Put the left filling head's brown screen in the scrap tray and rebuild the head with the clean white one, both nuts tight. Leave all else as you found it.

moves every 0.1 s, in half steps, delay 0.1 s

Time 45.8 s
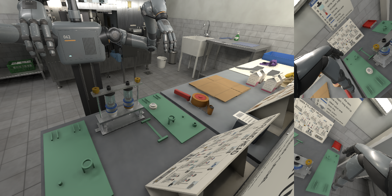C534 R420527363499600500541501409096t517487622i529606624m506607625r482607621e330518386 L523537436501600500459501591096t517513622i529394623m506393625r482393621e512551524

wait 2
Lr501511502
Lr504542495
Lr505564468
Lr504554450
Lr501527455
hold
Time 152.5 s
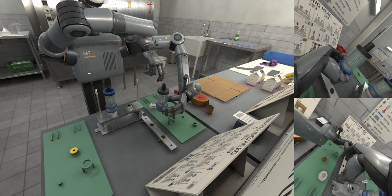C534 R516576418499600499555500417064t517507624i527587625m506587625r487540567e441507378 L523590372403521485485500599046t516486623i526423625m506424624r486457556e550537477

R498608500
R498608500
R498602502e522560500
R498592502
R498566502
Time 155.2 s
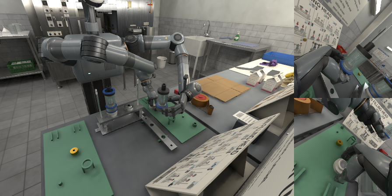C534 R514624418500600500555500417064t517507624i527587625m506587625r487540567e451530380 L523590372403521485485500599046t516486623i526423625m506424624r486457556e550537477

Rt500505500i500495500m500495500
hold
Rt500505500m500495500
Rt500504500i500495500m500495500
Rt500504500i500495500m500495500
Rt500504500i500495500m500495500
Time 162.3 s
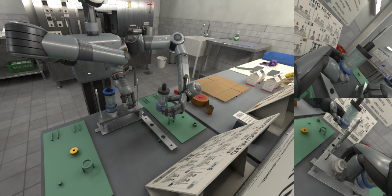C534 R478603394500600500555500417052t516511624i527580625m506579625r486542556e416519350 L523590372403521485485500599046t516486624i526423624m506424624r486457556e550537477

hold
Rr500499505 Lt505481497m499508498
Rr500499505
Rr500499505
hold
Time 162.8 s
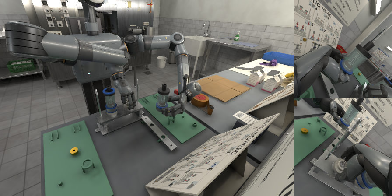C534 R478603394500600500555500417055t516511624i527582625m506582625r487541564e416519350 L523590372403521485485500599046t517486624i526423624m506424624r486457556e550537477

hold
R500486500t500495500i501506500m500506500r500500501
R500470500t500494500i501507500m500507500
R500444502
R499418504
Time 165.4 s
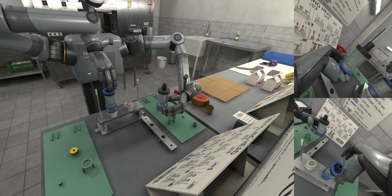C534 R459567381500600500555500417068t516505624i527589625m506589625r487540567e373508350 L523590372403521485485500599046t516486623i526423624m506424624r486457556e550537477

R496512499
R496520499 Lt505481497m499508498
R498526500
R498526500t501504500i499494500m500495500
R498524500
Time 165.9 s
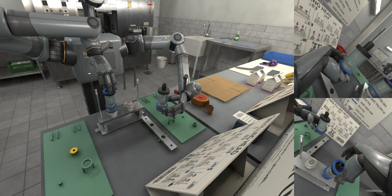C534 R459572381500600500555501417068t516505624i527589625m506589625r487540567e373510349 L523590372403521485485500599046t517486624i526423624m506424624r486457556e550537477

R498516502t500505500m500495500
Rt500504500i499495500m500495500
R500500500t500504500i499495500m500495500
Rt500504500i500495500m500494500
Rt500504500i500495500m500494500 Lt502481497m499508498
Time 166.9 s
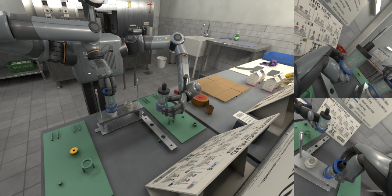C534 R459574381500600500555501417051t517511624i526579625m506578625r487540566e374511348 L523590372403521485485500599046t516486623i526423624m506424624r486457556e550537477

Rt501507499i500496499m500496499r500500497
Rr500500497
Rr500500497
Ri500496500r500500497
hold
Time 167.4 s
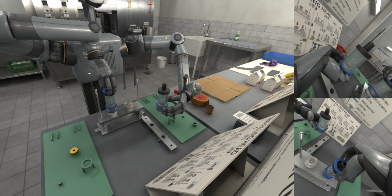C534 R459574381500600500555501417049t517512623i526578624m506577624r487540561e374511348 L523590372403521485485500599046t516486623i526423624m506424624r486457556e550537477

R498494502m500497500r500501498
R498482502
R500464502
R502448502t500507500r500501499
R512450510
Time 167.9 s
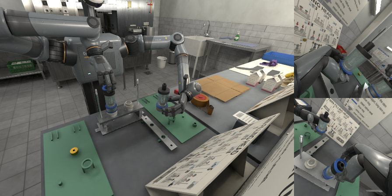C534 R459569381500600500555500417049t517512623i526578625m506577625r487541559e373510349 L523590372403521485485500599046t516486623i526423624m506424624r486457556e550537477

R532464524 Lt505481498m499509498
R554478540
R572490553e608472511
R574504554
R559520545
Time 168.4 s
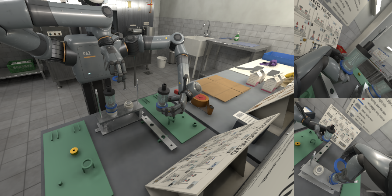C534 R472562389499600500555501417050t517512624i526578625m506577625r487542558e389504350 L523590372403521485485500599046t517486624i526423624m506424624r486457556e550537477

R537544531
R516570513
R504590503 Lt502481497i500510499m499508498
R498600500
R496592499
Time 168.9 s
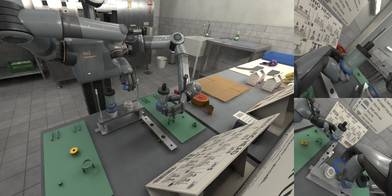C534 R479579395499600500555500417050t517512624i526578625m506577625r487542558e407507352 L523590372403521485485500599046t517486624i526423624m506424624r486457556e550537477

R496576499
R496558501
R498538502
R498522500
hold
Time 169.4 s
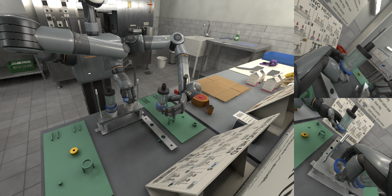C534 R478596394500600500555500417049t517512624i526578625m506577625r487542558e413515350 L523590372403521485485500599046t516486624i526423625m506424624r486457556e550537477

R498502502
hold
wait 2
R500506498
R501514496
R500518498
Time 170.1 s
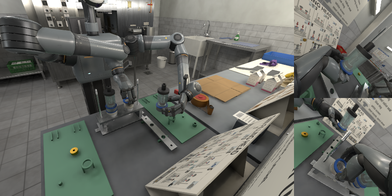C534 R478597394500600500555500417049t517512624i526578625m506577625r487542558e414516350 L523590372403521485485500599046t516486624i526423625m506424624r486457556e550537477

R500518500
R500516502
R500514502
R500508500
hold
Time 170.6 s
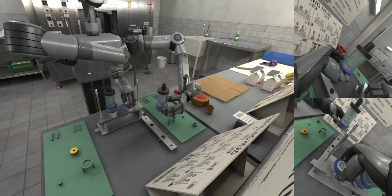C534 R479602394499600500555500417049t517512624i526578625m506577625r487542558e415519350 L523590372403521485485500599046t516486624i526423625m506424624r486457556e550537477

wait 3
Rt501503500i500498500m500498500
Rt500499500i500499500m500499500
Ri500501500m500501500
Rt500498500i500502500m500502500
Rt500498500i500503500m500503500
Rt500497500i500503500m500503500
Ri500504500m500506500r500499502
Rt500499500r500499505
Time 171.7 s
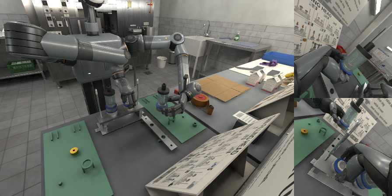C534 R479602394500600500555500417055t517509624i527581625m506580625r487542558e415519350 L523590372403521485485500599046t516486624i526423625m506424624r486457556e550537477

Rt500501500m500503500r500499506
Ri500501500r500499505
Rr500499504
hold
Lt505481497i500510498m499508498
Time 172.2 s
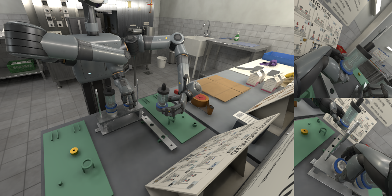C534 R479602394500600500555500417059t517509624i527584625m506585625r487540565e415519350 L523590372403521485485500599046t516486624i526423625m506424624r486457556e550537477

hold
hold
hold
hold
R498488502
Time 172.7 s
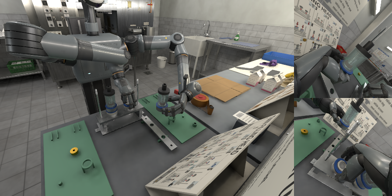C534 R479602394500600500555500417059t517509624i527584625m506585625r487540566e415519350 L523590372403521485485500599046t518486624i526423624m506424624r486457556e550537477

R498472502 Lt502481497i500511499m499508498
R498456502
R498442500
R498422500
R496406501 L498498500500502500500
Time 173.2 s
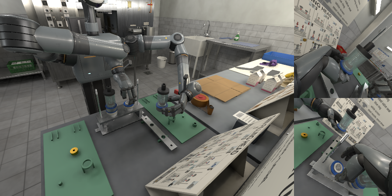C534 R478594394500600500555500417059t517509624i527584625m506585625r487540566e412514350 L523590372403521485485500599046t516486624i526423625m506424625r486457556e550537477

R496396501 L490498500500508500500
R494394499 L480498499500518500500
R489396494e452460510 L468500498500530500500
R478404486 L458502497500540500500
R454428472 L452502496500544500500
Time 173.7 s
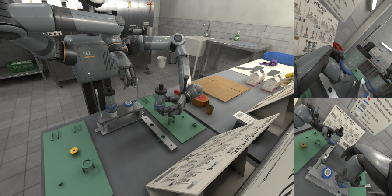C534 R477566393500600500555500417059t517509624i527584625m506585625r487540566e401504352 L519590372402521498498500600046t516486624i526423625m506424625r486457556e550538472

R435454456 L452500494500546500500
R424476448 L450500495500546500500
R427486451 L450500495500546500500
R447494464 L450502497500544500500
R469496480 L452502498500544500500
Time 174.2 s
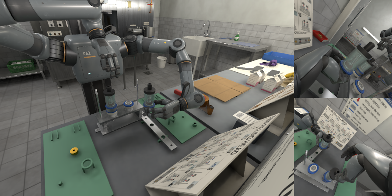C534 R461554383500600500555500417059t517509624i527584625m506585625r487540566e374505351 L506591373410521539540500592046t516486624i526423625m506424625r486457556e547542452

R487498492 L451502504500544502500e470508426
L446502509500544502500e467504431
L444504519500538500500e476504453
L444504529500528500500
L450504542500518500500
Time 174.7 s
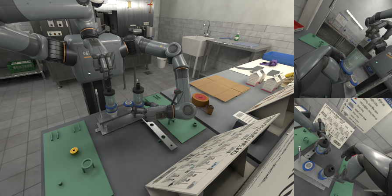C534 R457554380500600500555500417059t517509624i527584625m506585625r487540566e368506352 L493592375432520571572500569046t516486624i526423625m506424625r486457556e540545435

L457502549500510500500
R500498502 L463502550
L467502549
L473502540
L481500529
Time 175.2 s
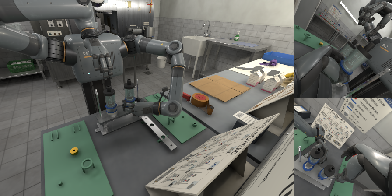C534 R457554380500600500555500417059t517509624i527584625m506585625r487540566e368506352 L482594388439520577578500562046t516486624i526423625m506424625r486457556e542542440

L489500514
hold
L500498500
hold
hold
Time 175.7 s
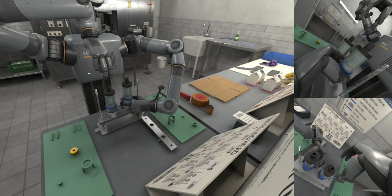C534 R457554380500600500555500417059t517509624i527584625m506585625r487540566e368506352 L479594392439520576578500563046t516486624i526423625m506424625r486457556e543542443

L502506502502500502500
L504514503505500505500
L504518503
L502516500
L500512500
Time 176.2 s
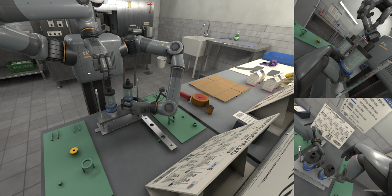C534 R457554380500600500555500417059t517509624i527584625m506585625r487540566e368506352 L480597393438517577578500562046t516486624i526423625m506424625r486457556e543544442

L498510500
L498506500
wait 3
L500500502
hold
hold
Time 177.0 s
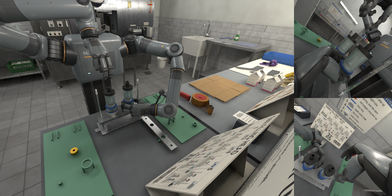C534 R457554380500600500555500417059t517509624i527584625m506585625r487540566e368506352 L480599392438517577578500563046t517486624i526423625m506424624r486457556e543546441

L500502500t501490499i500505499m500504499
Lt499500500i500501500m500501500
Lt500501500i500499500m500499500
Lt500502500i500498500m500498500
Lt500502500i500498500m500498500
Lt500502500i500497500m500497500
Lt500504500i500495500m500494500r500501504
Lt500502500m500495500r500501505
Lr500500506
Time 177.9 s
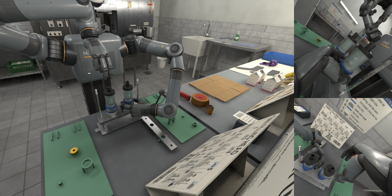C534 R457554380500600500555500417059t517509624i527584625m506585625r487540566e368506352 L480600392438517577578500563056t517491624i527417625m506418625r487458558e543546441

Lr500501506
Lr500501505
hold
Lr500501502
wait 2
R492500488 L508498491
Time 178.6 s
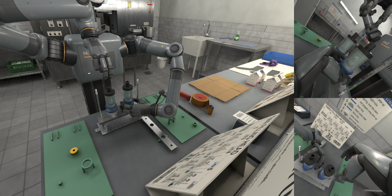C534 R457554380500600500555500417059t517509624i527584625m506585625r487540566e368506352 L480599392438517577578500563059t517491624i527416625m506416625r487460566e543546441

R482502475 L515494482t500499500
R468504452 L524492470
R455504431 L529490460
R444504415 L532490457
R439506408 L534490457t500498500i500502500m500503500
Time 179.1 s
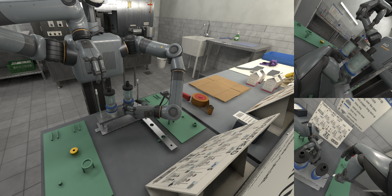C534 R451555371500600500555500417059t517509624i527584625m506585625r487540566e354511355 L485598386438517577578500563058t517491624i527416625m506416625r487460566e541547438

R439508408 L536490460494500497500i500501500m500501500
R443514409t500503500i500497500m500497500 L537492462487502492500t500492500i500504500m500504500r500500499
R448532414t500505500i500495500m500495500 L538496470477502482500t500497500m500502500r500500501e491480482
R455552419m500495500 L538502480468502476500t500494499m500504499r500500499
R467574433t500504500i500495500m500495500 L535502486460502471500t500501500m500501500r500500501
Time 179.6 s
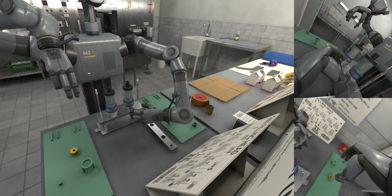C534 R435559346500600501555501417055t517511624i527582625m506582625r487540566e332517373 L494596376440528575579501562050t517485624i527419625m506419625r487460566e537547431

R479590448t500504500i500496500m500496500 L532504489459502468500
R487600457t500504500 L532504491459504468500
R490602462498500500500t500502500m500498499 L530506491459504468500
R490596464t500506500i500497500m500496499r500500498 L528506489459504468500
R491586468t500501500i500499500m500499500r500500501 L530506491458504470500
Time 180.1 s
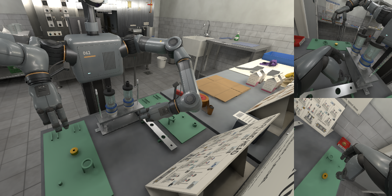C534 R428583332500600500556500417044t517517624i526576625m506577625r487540566e329520375 L504599372456569558580502559050t517486624i527420625m506420625r487460567e540537437

R494562479r500500501 L530504493458502470500
R498538487i500501500 L530506493459502468500
R499516496m500501500 L527506495459504468500
R500504500 L527510495458504470500
L526514492460502473500
